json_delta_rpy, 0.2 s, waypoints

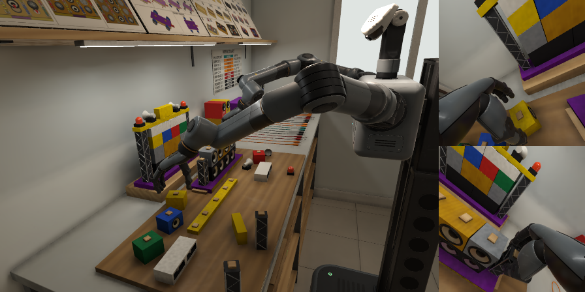R 631 -28 136, 0 0 -100, 100 -1 0, 25, tips 17 28 123, 25 68 125, 6 70 124, -14 63 121. L 661 415 93, 0 0 -100, -96 -28 0, 73, tips 17 -2 124, 28 -91 125, 6 -91 125, -17 -91 121. Base. Camera 198 1074 508, 39 -86 -34, -92 -39 -5

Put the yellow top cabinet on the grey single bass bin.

{"right": {"position": {"x": 0.3, "y": 0.0, "z": -1.9}, "rotation": {"roll": 0.0, "pitch": 0.0, "yaw": -0.1}, "grip": 0.10, "thumb": {"thumb_x": 2.3, "thumb_y": 16.2, "thumb_z": -4.5}, "index": {"index_x": -1.0, "index_y": -10.8, "index_z": -3.1}, "middle": {"middle_x": 0.0, "middle_y": -5.6, "middle_z": -2.0}, "ring": {"ring_x": -0.2, "ring_y": -0.1, "ring_z": 0.0}}, "left": {"position": {"x": 0.0, "y": 0.0, "z": 0.1}, "thumb": {"thumb_x": 0.1, "thumb_y": 0.1, "thumb_z": 0.0}, "index": {"index_x": -0.5, "index_y": -0.2, "index_z": 0.0}, "middle": {"middle_x": 0.0, "middle_y": -0.2, "middle_z": 0.0}, "ring": {"ring_x": 0.4, "ring_y": -0.2, "ring_z": 0.0}}}
